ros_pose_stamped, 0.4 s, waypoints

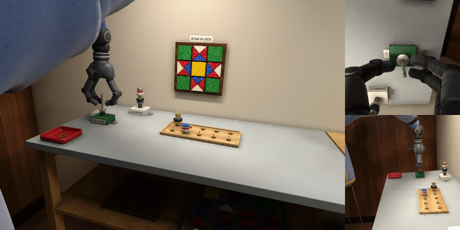R 622 332 75, -2 3 -100, -33 94 3, 28, tips 0 -26 158, 15 24 160, -15 24 160. Camera 105 -457 331, 74 60 -31, 64 -77 3
pose: {position: {x: 0.6224, y: 0.3318, z: 0.0751}, orientation: {x: 0.168, y: -0.986, z: -0.016, w: 0.006}}
gripper: {position: 0.0276}
thumb: {thumb_x: 0.0000, thumb_y: -0.0260, thumb_z: 0.1583}
index: {index_x: 0.0152, index_y: 0.0242, index_z: 0.1603}
middle: {middle_x: -0.0152, middle_y: 0.0241, middle_z: 0.1604}

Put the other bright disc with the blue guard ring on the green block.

pose: {position: {x: 0.6222, y: 0.3325, z: 0.0760}, orientation: {x: 0.168, y: -0.986, z: -0.016, w: 0.007}}
gripper: {position: 0.0308}
thumb: {thumb_x: 0.0000, thumb_y: -0.0280, thumb_z: 0.1613}
index: {index_x: 0.0152, index_y: 0.0262, index_z: 0.1623}
middle: {middle_x: -0.0152, middle_y: 0.0271, middle_z: 0.1624}
